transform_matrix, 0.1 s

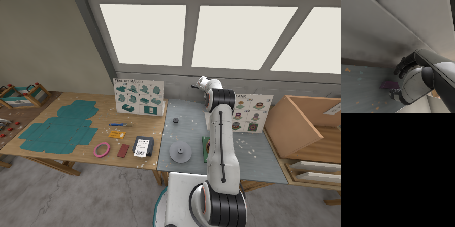R 839 -131 47, -15 -21 -97, 80 -60 0, 46, tips 21 33 177, 34 100 178, 9 100 178, -14 57 94, -30 56 84. Base. Camera 21 163 799, 65 6 -76, 9 -100 0
matrix: 0.583 0.797 -0.154 0.839 0.770 -0.603 -0.209 -0.131 -0.259 0.003 -0.966 0.047; gripper: 0.046; thumb: 0.021 0.033 0.177; index: 0.034 0.100 0.178; middle: 0.009 0.100 0.178; ring: -0.014 0.057 0.094; little: -0.030 0.056 0.084
base: 0.000 0.000 0.000

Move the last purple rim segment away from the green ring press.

matrix: 0.583 0.798 -0.153 0.839 0.770 -0.603 -0.209 -0.131 -0.259 0.004 -0.966 0.030; middle: 0.009 0.101 0.178; little: -0.030 0.055 0.084
